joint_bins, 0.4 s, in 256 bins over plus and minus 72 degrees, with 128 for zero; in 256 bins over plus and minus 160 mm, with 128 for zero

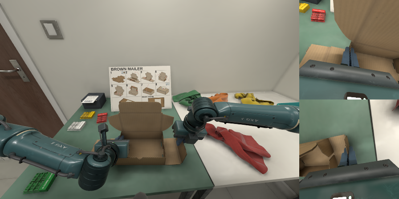R joints 90 55 -92 128 -97 78 -102, 381 -160 39, 15 15 -98, -6 -99 -16, 3. L joints 88 36 -114 140 14 -92 109, 420 101 41, 84 -6 -54, -8 -100 0, 2. Torso joints 248. Base. Camera 118 -7 429, 85 -6 -52, -8 -100 0

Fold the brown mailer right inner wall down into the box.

144 92 121 115 138 162 145 0 129 128 129 128 129 128 128 0 126 128 128 128
